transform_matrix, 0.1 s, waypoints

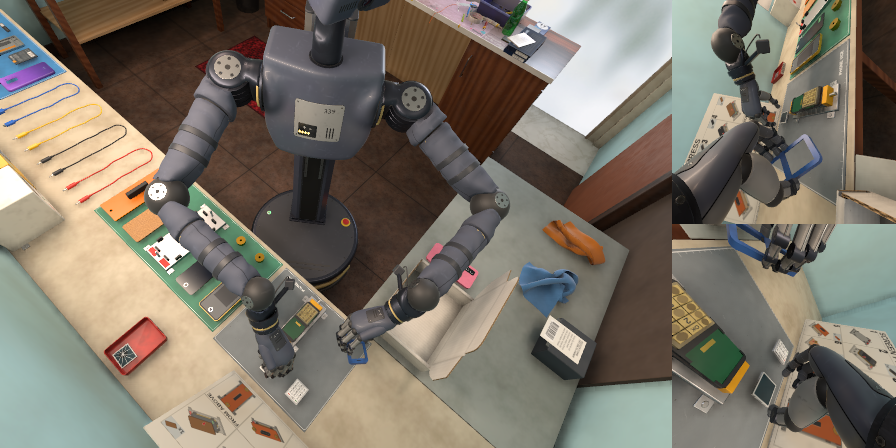R 678 -37 47, 34 -25 -91, 60 80 0, 29, tips 15 16 124, 15 77 125, 6 44 74, -10 41 66, -22 39 60. L 607 165 82, 41 -7 -91, -11 99 -13, 42, tips 15 -19 124, 21 -76 126, 4 -76 126, -13 -75 121, -27 -71 109. Base. Camera 777 10 958, -49 8 -87, -7 99 13
right matrix: -0.725 0.599 0.338 0.678 0.544 0.800 -0.251 -0.037 -0.421 0.002 -0.907 0.047; gripper: 0.029; thumb: 0.015 0.016 0.124; index: 0.015 0.077 0.125; middle: 0.006 0.044 0.074; ring: -0.010 0.041 0.066; little: -0.022 0.039 0.060
left matrix: -0.905 -0.115 0.410 0.607 -0.157 0.985 -0.071 0.165 -0.396 -0.128 -0.909 0.082; gripper: 0.042; thumb: 0.015 -0.019 0.124; index: 0.021 -0.076 0.126; middle: 0.004 -0.076 0.126; ring: -0.013 -0.075 0.121; little: -0.027 -0.071 0.109
base: 0.000 0.000 0.000

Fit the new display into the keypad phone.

right matrix: -0.715 0.611 0.339 0.679 0.555 0.792 -0.254 -0.039 -0.424 0.007 -0.906 0.027; gripper: 0.032; thumb: 0.015 0.014 0.124; index: 0.015 0.079 0.125; middle: 0.006 0.044 0.073; ring: -0.010 0.041 0.065; little: -0.021 0.039 0.060
left matrix: -0.905 -0.115 0.410 0.607 -0.157 0.985 -0.071 0.164 -0.396 -0.128 -0.909 0.082; gripper: 0.028; thumb: 0.018 -0.059 0.109; index: 0.021 -0.051 0.119; middle: 0.005 -0.062 0.121; ring: -0.013 -0.070 0.121
